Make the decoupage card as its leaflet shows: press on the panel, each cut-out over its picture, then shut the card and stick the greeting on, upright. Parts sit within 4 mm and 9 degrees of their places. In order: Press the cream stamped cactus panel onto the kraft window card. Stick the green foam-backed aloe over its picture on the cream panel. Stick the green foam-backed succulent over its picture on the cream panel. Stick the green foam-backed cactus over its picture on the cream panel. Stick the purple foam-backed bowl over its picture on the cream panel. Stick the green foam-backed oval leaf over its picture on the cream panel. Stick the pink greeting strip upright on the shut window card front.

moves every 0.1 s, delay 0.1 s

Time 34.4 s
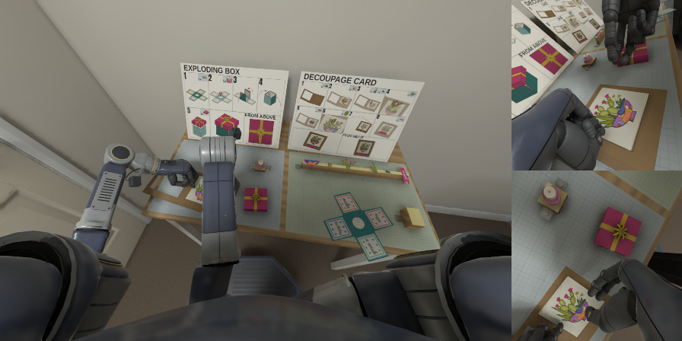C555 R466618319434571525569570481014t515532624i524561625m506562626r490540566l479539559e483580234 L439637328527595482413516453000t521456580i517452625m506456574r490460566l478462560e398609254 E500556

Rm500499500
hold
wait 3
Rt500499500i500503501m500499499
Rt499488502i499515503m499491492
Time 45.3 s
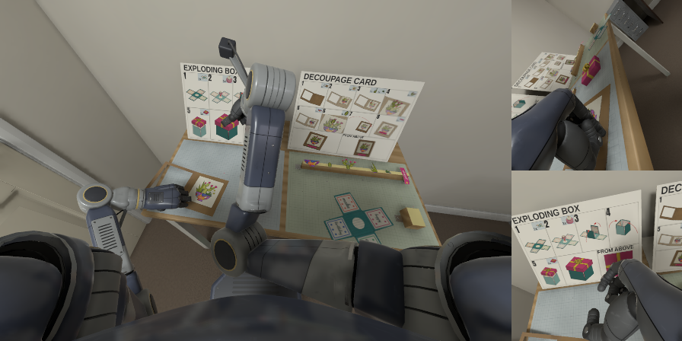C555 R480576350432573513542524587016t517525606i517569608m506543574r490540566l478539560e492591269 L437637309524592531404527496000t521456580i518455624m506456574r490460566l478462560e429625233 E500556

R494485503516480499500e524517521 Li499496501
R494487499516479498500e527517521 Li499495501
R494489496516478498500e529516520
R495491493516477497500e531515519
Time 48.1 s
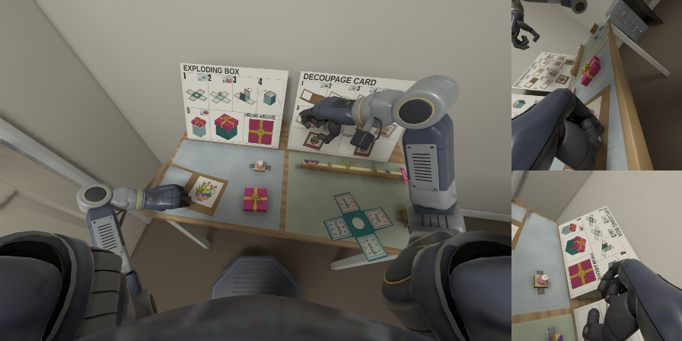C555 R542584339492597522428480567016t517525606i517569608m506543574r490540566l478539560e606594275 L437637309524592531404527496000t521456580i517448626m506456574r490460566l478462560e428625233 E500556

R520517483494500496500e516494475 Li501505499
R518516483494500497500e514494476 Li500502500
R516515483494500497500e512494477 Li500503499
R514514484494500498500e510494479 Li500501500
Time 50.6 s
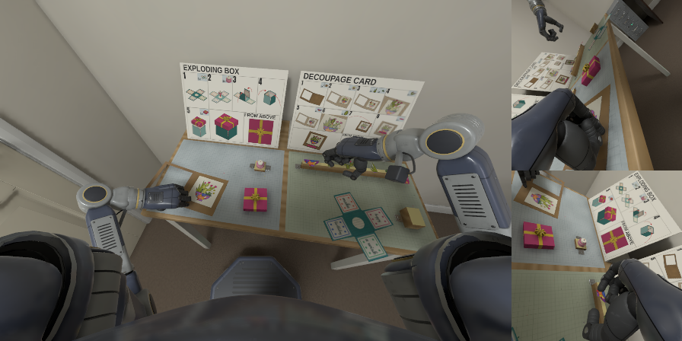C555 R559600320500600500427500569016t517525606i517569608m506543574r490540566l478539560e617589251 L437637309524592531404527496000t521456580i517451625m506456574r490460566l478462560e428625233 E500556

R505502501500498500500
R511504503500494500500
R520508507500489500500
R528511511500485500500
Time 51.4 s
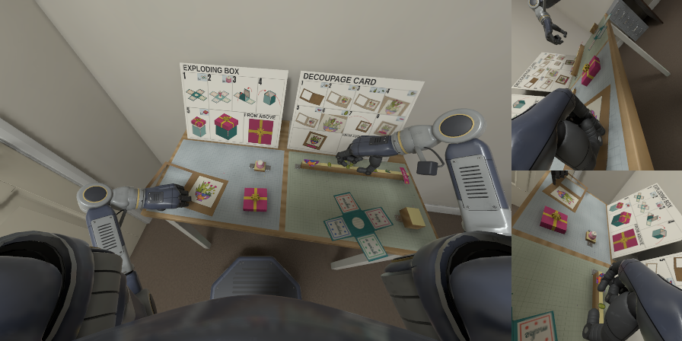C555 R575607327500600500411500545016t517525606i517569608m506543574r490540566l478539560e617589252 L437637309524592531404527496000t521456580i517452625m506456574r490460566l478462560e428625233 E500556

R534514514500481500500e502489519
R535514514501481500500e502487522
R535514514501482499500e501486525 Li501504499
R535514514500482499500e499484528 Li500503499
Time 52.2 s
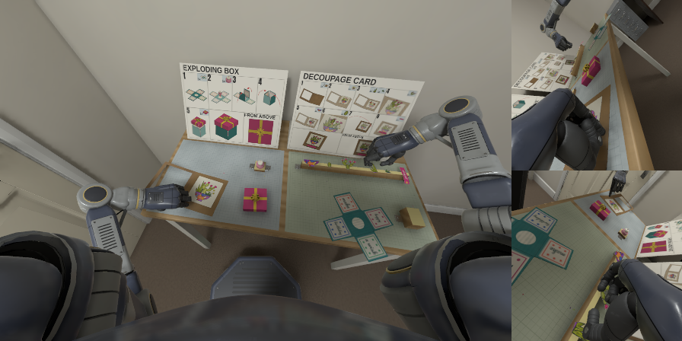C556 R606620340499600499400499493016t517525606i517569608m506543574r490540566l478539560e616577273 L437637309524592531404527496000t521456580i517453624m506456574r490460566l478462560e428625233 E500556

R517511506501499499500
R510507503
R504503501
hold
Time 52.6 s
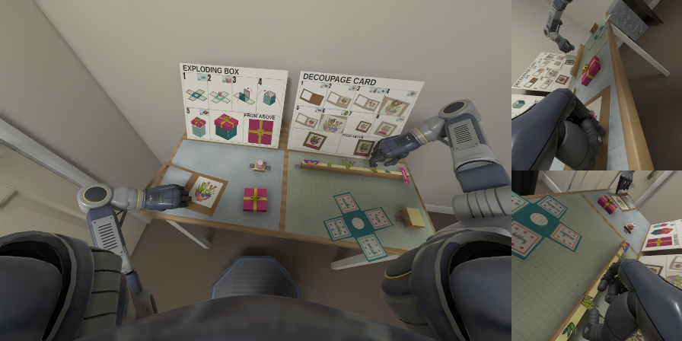C556 R614626343500600500400499490016t517525606i517569608m506543574r490540566l478539560e614575279 L437637309524592531404527496000t521456580i518454624m506456574r490460566l478462560e428625233 E500556

Li500499500
hold
R499500498
R497505498
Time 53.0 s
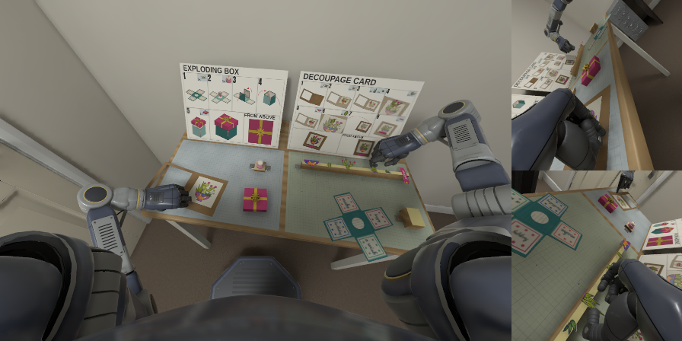C556 R614626343500600500400500490016t517525606i517569608m506543574r490540566l478539560e614575279 L437637309524592531404527496000t521456580i518454624m506456574r490460566l478462560e428625233 E500556

R496510498500499500500
R495513498
R496513498
R498510498 Li499498500
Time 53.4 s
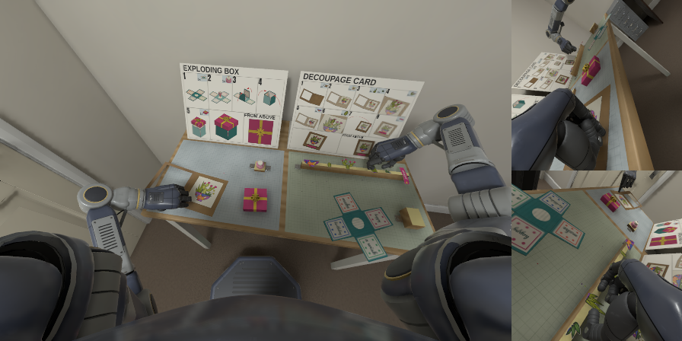C556 R613630343500600500401500489016t517525606i517569608m506543574r490540566l478539560e613577279 L437637309524592531404527496000t521456580i518454624m506456574r490460566l478462560e428625233 E500556

R499506499
R499502499
hold
Li499498501
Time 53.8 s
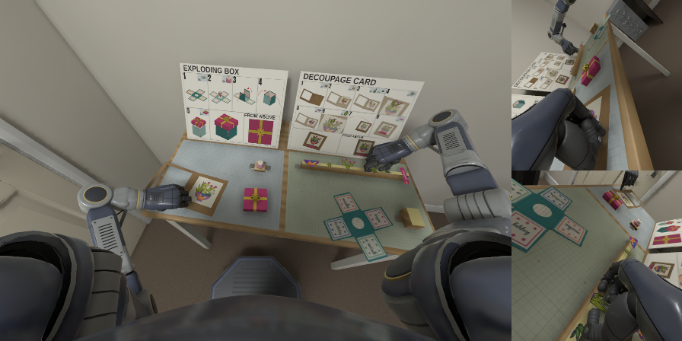C555 R613633343500600500401500489016t517525606i517569607m506543574r490540566l478539560e613579279 L437637309524592531404527496000t521456580i517453624m506456574r490460566l478462560e428625233 E500556

hold
Rt500504500i500496500 Li499497501
Rt500505500
Ri500495500
Ri500496500
Ri500496501
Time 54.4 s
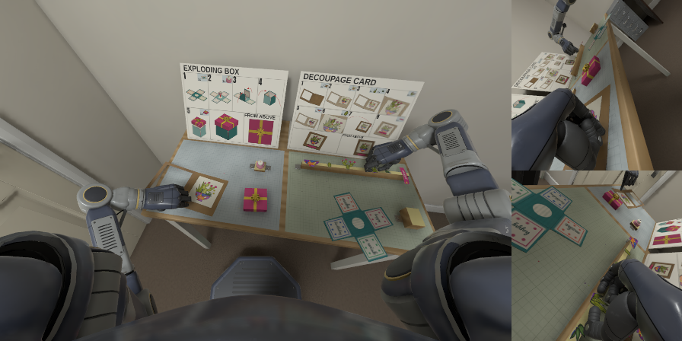C555 R613633343500600500401500489010t517529606i518565607m506543574r490540566l478539560e613579279 L437637309524592531404527496000t521456580i517452624m506456574r490460566l478462560e428625233 E500556

Rt501501500i500500501
Rt501502500
Rt500503500
Rt500503500i500501500
Rt500503500
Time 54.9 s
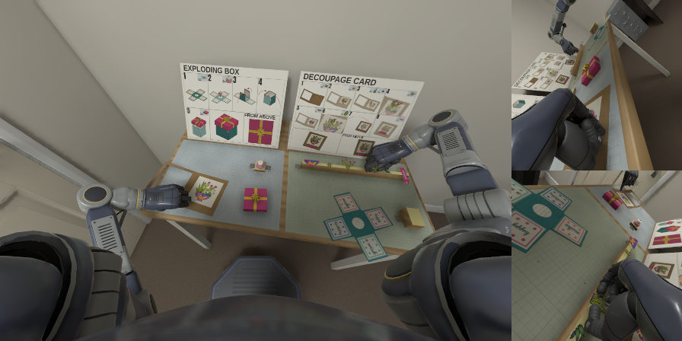C555 R613633343500600500401500489007t518532606i518564607m506543574r490540566l478539560e613579279 L437637309524592531404527496000t521456580i517452624m506456574r490460566l478462560e428625233 E500556

Rt500503500
hold
Rt500498500
Rt500499499i500498499m500500499r500500499l501500499
Rt500501499i500496499m500500497r500500497l501500497
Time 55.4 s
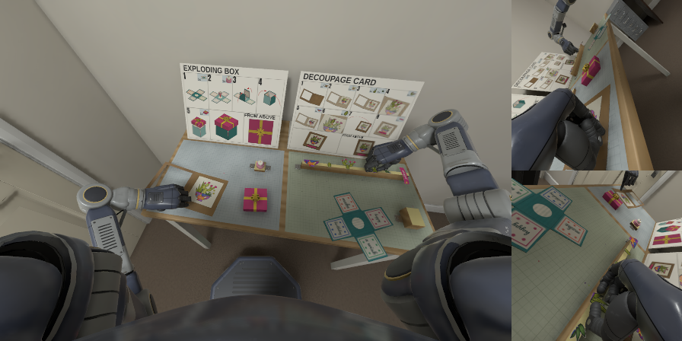C555 R613633343500600500401500489005t518534606i518565607m506543574r490540566l478539560e613579279 L437637309524592531404527496000t521456580i517452624m506456574r490460566l478462560e428625233 E500556

hold
Rm500500497r500500497
Rm500500497r500500497l500500498 Li499498501
Rm500500497l500500498
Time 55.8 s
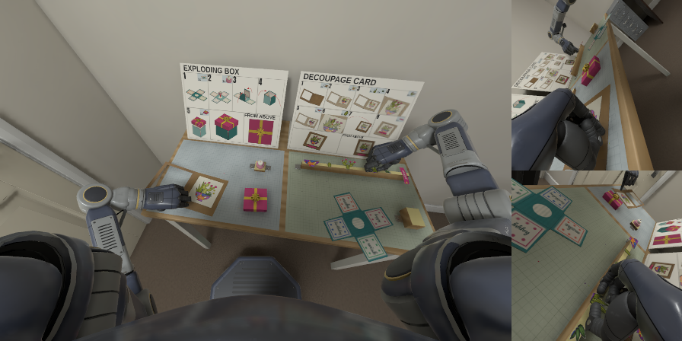C555 R613633343500600500401500489005t518534606i518564607m506543571r490540563l479539557e613579279 L437637309524592531404527496000t521456580i517452625m506456574r490460566l478462560e428625233 E500556

Rm500500497r500500497l500500498
Rm500500497l500501498 Li500499500
Rm500500497r500501498l500501498
Rm500501498
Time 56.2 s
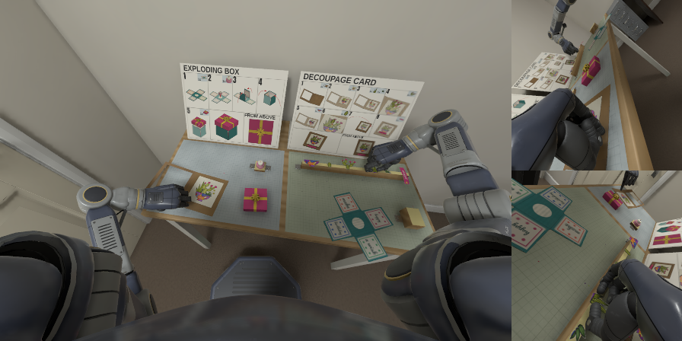C555 R613633343500600500401500489005t518534606i518564607m506543567r490540560l479540554e613579279 L437637309524592531404527496000t521456580i517452625m506456574r490460566l478462560e428625233 E500556

R500499500m500501498r500501499l500501498
Rr499501499
R500498500t500502499
R500496500r499501499
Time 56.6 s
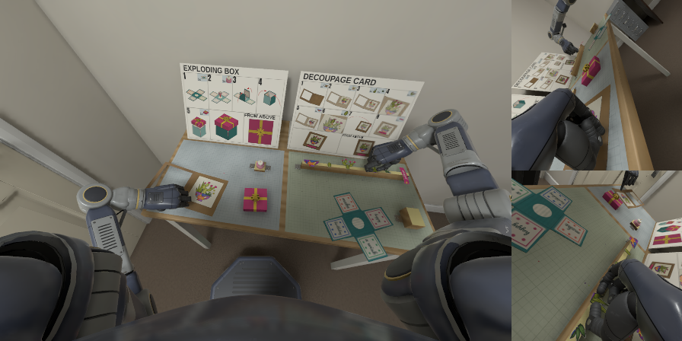C555 R613633343500600500401500489005t518534606i518564607m506544564r490541558l478541552e613579279 L437637309524592531404527496000t521456580i517452624m506456574r490460566l478462560e428625233 E500556

R498493499i500497499r500501499
R494488498 Li500500501
R488484498
R476481497e505500491
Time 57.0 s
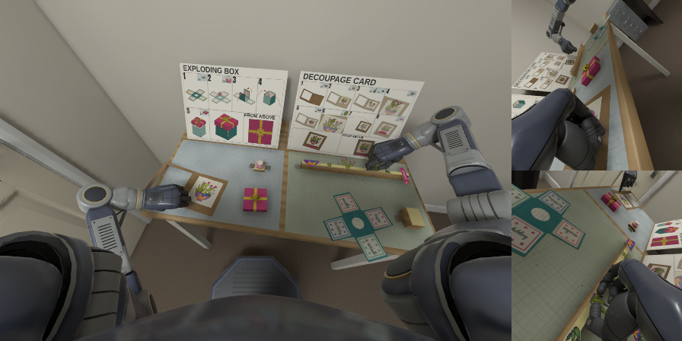C556 R611629342500600500401500489005t518534606i518563607m506544564r490542557l478541552e613578278 L436637309524592531404527496000t521456580i517452624m506456574r490460566l478462560e428625233 E500556

R464481496499501500500e504503489
R455486495499502500500t500503499e501510490
R450493495499502501500e498513492
R448498495
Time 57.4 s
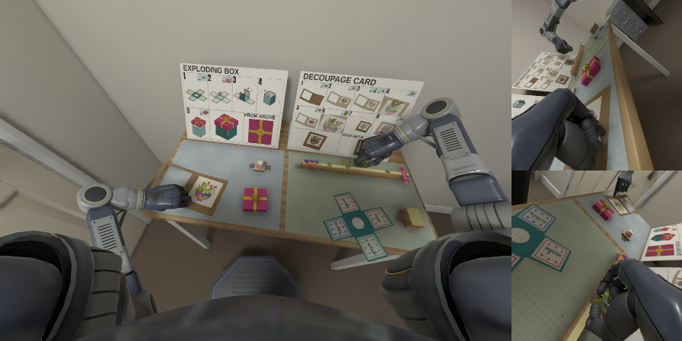C555 R595623341501600499400501491005t518534606i518563607m506544564r490542557l478541552e615580274 L437637309524592531404527496000t521456580i517453624m506456574r490460566l478462560e428625233 E500556

R447499494499501500500
R447499494499502500500 Li499498501
R447499495500502501500e492512503
R447500495500502501500e492509506
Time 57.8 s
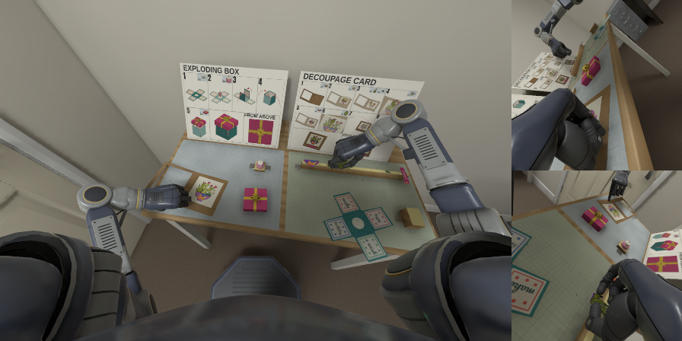C555 R569622338500600498400500494005t518534606i518563607m506544564r490542557l478541552e611588273 L437637309524592531404527496000t521456580i517452624m506456574r490460566l478462560e428625233 E500556

R447500494499502501500e490509509
R447500494e489508511 Li499500500
R447500495500501501500e488507514 Li500501500
R447500495499502501500e486506516 Li499500500
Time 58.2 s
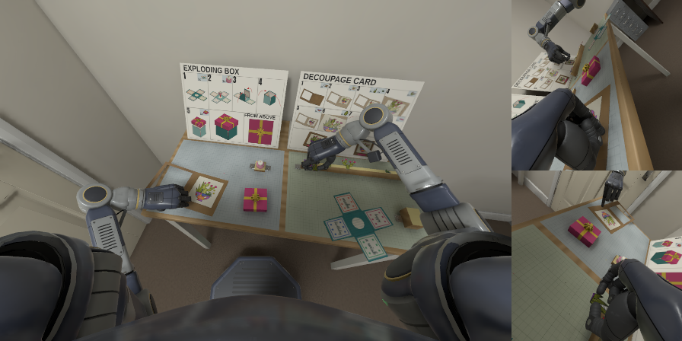C555 R545623336500600496400500496005t518534606i518563607m506544564r490542557l478541552e607591278 L437637309524592531404527496000t521456580i517452625m506456574r490460566l478462560e428625233 E500556

R447499494e485505518 Li500499500
R448499494500502500500e483503519
R448500494500502501500e481503520
R448500494500502501500e479501522 Li499497501
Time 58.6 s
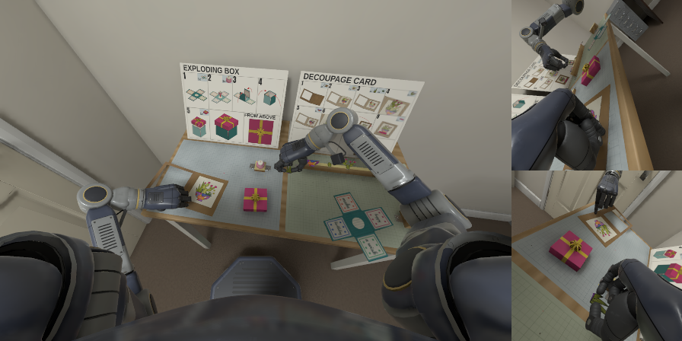C556 R522623334499600495400499499005t518534606i518563607m506544564r490542557l478541552e599592287 L437637309524592531404527496000t521456580i517453624m506456574r490460566l478462560e428625233 E500556

R448500494e477500524
R447499495500501501500e474499524
R447500495499502501500e471498524 Li499498500
R448500495e470497523
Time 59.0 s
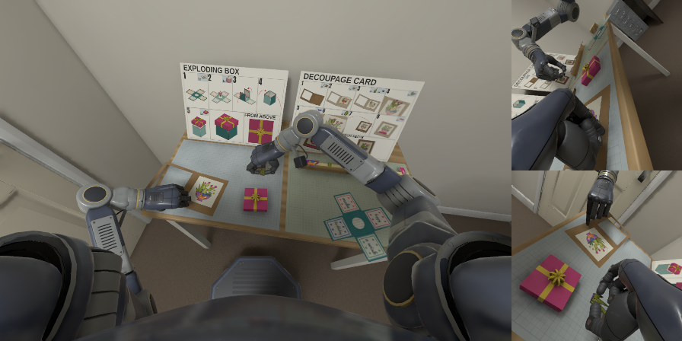C555 R501623332499600494400499500005t518534606i518563607m506544564r490542557l478541552e591592295 L437637309524592531404527496000t521456580i517451625m506456574r490460566l478462560e428625233 E500556

R449500494500502500500e467496522 Li500499500
R449499494500502501500e465495520 Li499497501
R448499495500502501500e463494519 Li499498501
R448500495500502501500e460493517 Li499497501
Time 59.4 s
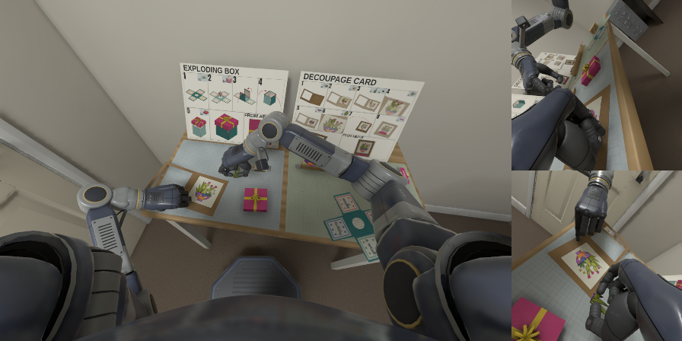C555 R475623329499600493400499503005t518534606i518563607m506544564r490542557l478541552e572589307 L437637309524592531404527496000t521456580i517452625m506456574r490460566l478462560e428625233 E500556

R449501495500502501500e459493514
R452506496e460495509 Li500499500
R457513496499501501500e463499505
R465523497
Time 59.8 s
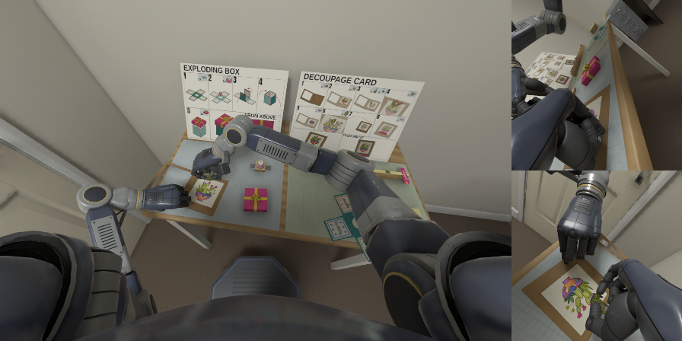C555 R454626327498600491400499505005t518534606i518563607m506544564r490542557l478541552e555587311 L437637309524592531404527496000t521456580i517451625m506456574r490460566l478462560e428625233 E500556

R473531497500502501500 Li500502500
R482527498 Li500501500
R491518499 Li500502500
R497508500501500500500
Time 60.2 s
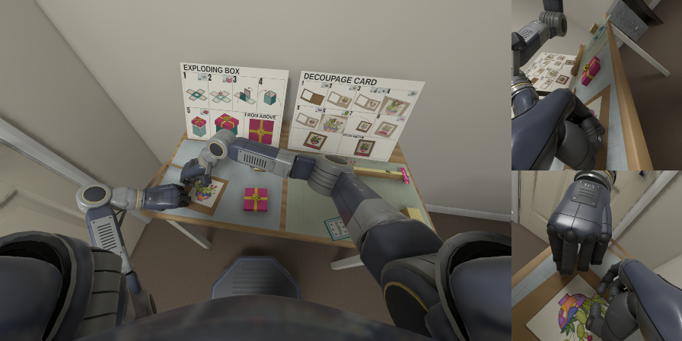C556 R445636326498600491400498507005t518534606i518563607m506544564r490542557l478541552e547590310 L437637309524592531404527496000t521456580i517451625m506456574r490460566l478462560e428625233 E500556

R500503500
R501500500
hold
Li500502499
hold
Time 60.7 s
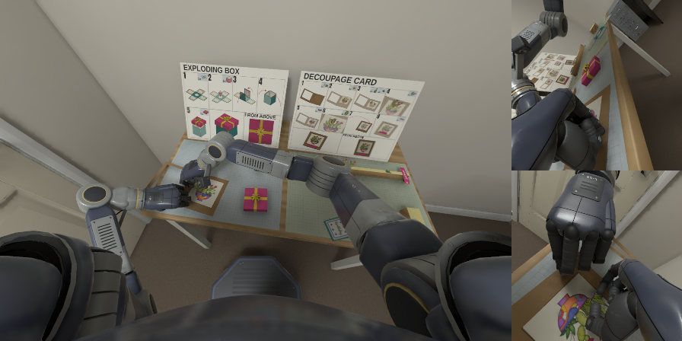C555 R444637326498600491400498507005t518534606i518563607m506544564r490542557l478541552e546590309 L437637309524592531404527496000t521456580i517451625m506456574r490460566l478462560e428625233 E500556

hold
R502500500
Li500503499
R501499499
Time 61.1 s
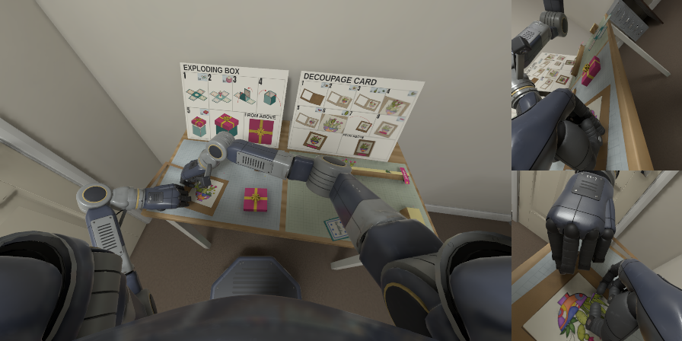C555 R445637326498600492400498507005t518534606i518563607m506544564r490542557l478541552e546590309 L437637309524592531404527496000t521456580i517451625m506456574r490460566l478462560e428625233 E500556

Li501504499
hold
R501501499 Li501504498
R502504497500501500500i500498500m500500501r500500501l500500501 Li500503498
R502506497500502500500t500502499
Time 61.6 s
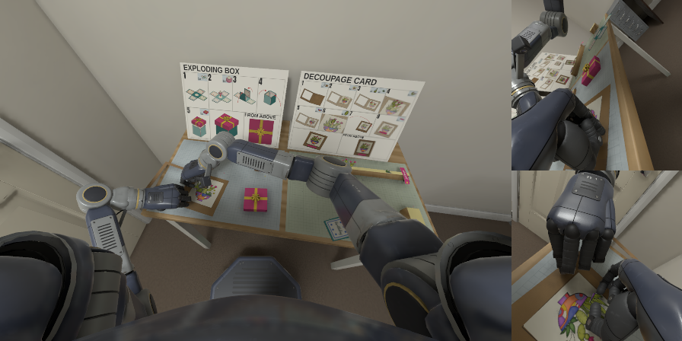C556 R445637326498600491400498507005t518534606i518563607m506544564r490542557l478541552e546590309 L437637309525592531404527496000t521456580i517452625m506456574r490460566l478462560e428625233 E500556

R501507497m500500502 Li501505498
R501507498t500501499i500499499r500500501l501499501 Li500504499
R501505499m500500502r500499501l501499502 Li501506498
R501503499r500499502 Li501508497
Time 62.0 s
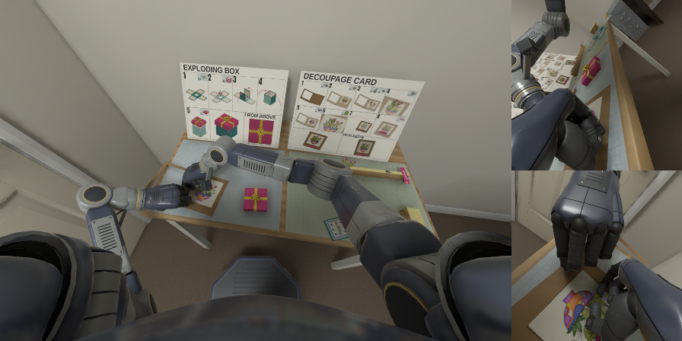C556 R445641325498600491400498509005t518534606i518563608m506544566r490542559l478541553e547592308 L437637309525592531404527496000t521456580i517452624m506456574r490460566l478462560e428625233 E500556

hold
Li501509497
Li502509496
hold
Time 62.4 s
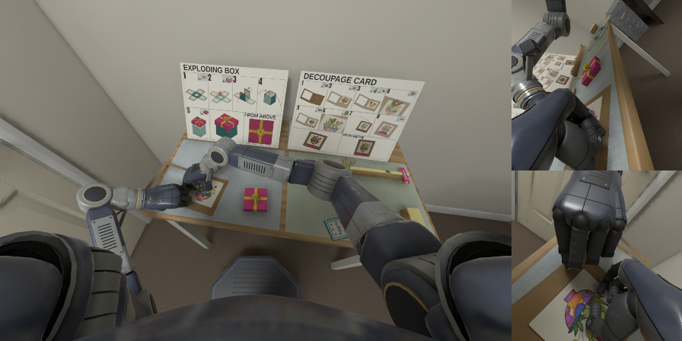C556 R445641325498600491400498509005t517534606i518563607m506544567r490541560l479540555e547593308 L437637309525592531404527496000t521456580i518455624m506456574r490460566l478462560e428625233 E500556

Ri500499500 Li501506497
Rt500499500i500499500 Li500505497
Rt500498500i500502500 Li500502499
Rt500496501i500503500 Li500501499
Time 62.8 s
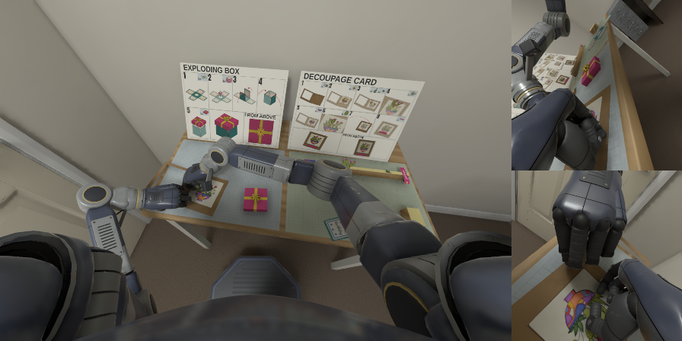C555 R445641325498600492400498509005t517534605i518563607m506544567r490541560l479540555e547593308 L437637309524592531404527496000t521456580i518459622m506456574r490460566l478462560e428625233 E500556

Rt500495501i499505500
Li500502499
R501499500t500496501
Rt500496501i500499500 Li500503499
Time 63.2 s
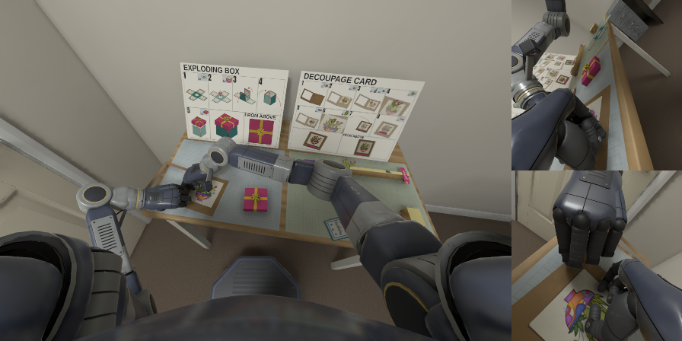C555 R445641325498600491400499508010t517531605i517568607m506544567r490541560l479540555e547593308 L437637309524592531404527496000t521456580i518458622m506456574r490460566l478462560e428625233 E500556

Ri500499500
Li501503498
hold
hold
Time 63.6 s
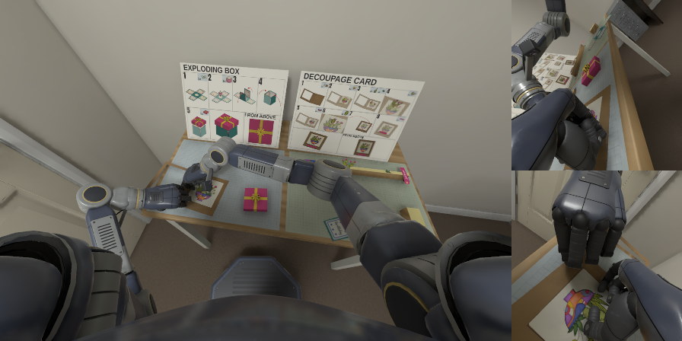C555 R445641325498600491400498509013t517528606i517567607m506544567r490541560l479540555e547592308 L437637309524592531404527496000t521456580i519458622m506456574r490460566l478462560e428625233 E500556

R500499499
R500497499 Li500504499
R500495499 Li500505498
R500495499t500499500m500499503r500500502l500500502 Li500505498
R501496499m500499505l500499503
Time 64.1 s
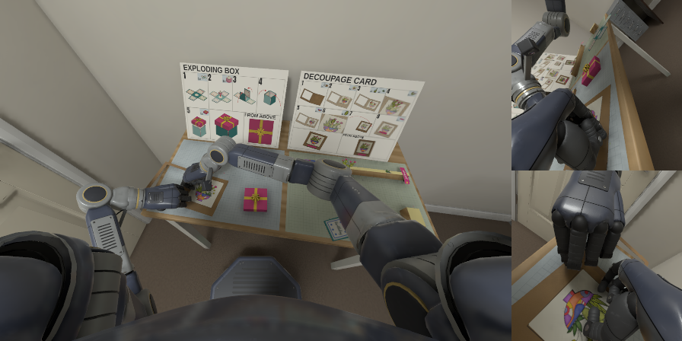C555 R445640325498600492400498508013t517527606i517567607m506544567r490541560l479540555e547592308 L437637309524592531404527496000t521456580i519460621m506456574r490460566l478462560e428625233 E500556

Rt500499500i500501501m500499505r500500503
Rm500500504l500499503
Rt500499500r500500502 Li500503498
Rr500500502 Li500502499
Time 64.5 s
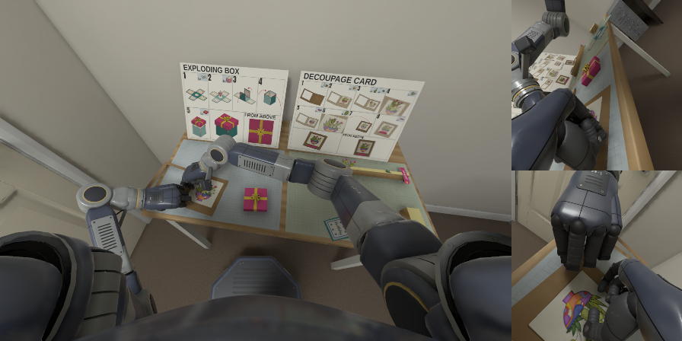C556 R445639325498600491400498508014t517526606i517568608m506543573r490541564l478539559e547592308 L437637309524592531404527496000t521456580i519460621m506456574r490460566l478462560e428625233 E500556

R502499500501500498500
R505498500502500494500r500499501e497489506
R508498500503499490500r500499501 Li500502499
R511497501504498487500
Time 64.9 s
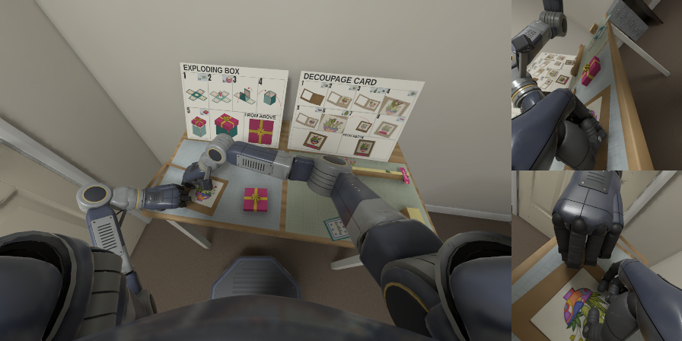C555 R447639325506600494401507508015t517526606i517568608m506543574r490540566l478539559e546588310 L437637309524592531404527496000t521456580i519459621m506456574r490460566l478462560e428625233 E500556

R511498502504498488500 Li500501499
R507500501503499492500
R503503499501499496500
R501503499
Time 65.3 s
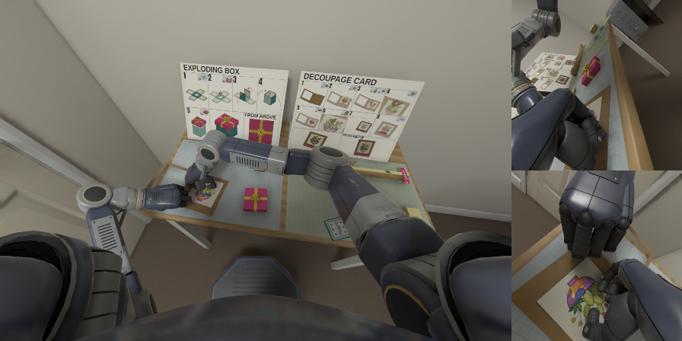C555 R451639326519598498402519506015t517526606i517568608m506543574r490540566l478539559e543584312 L437637309524592531404527496000t521456580i518459621m506456574r490460566l478462560e428625233 E500556

R501503500
R501503500
R501503499 Li500502499
Li500503499
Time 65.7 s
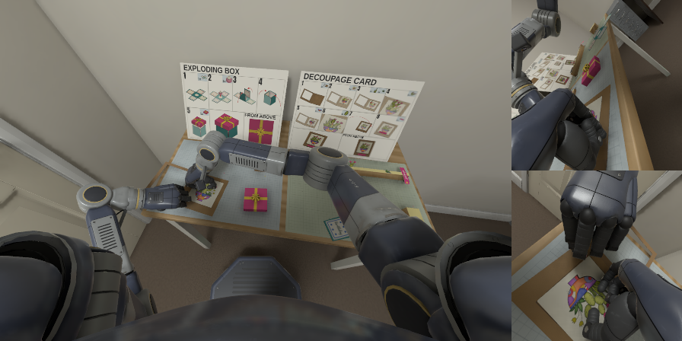C555 R451640326519598498402519506014t517526606i518567607m506543574r490540566l478539559e543585312 L437637309524592531404527496000t521456580i518459621m506456574r490460566l478462560e428625233 E500556

hold
Ri499501501
hold
R502500500t500502500i500499501 L500500500
R502497500t500509497i501493498m500500498r500500498l501500499 L500499500i500502499
